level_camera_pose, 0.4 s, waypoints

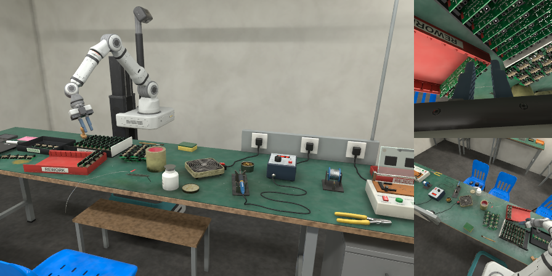R -632 427 1524, 39 89 -24, 76 -16 63, 20. Base. Camera 569, 0 30 95, 100 0 0
R342607631539589476576484563020 B500500500

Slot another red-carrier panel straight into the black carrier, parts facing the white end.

R348608613556580479545492589020
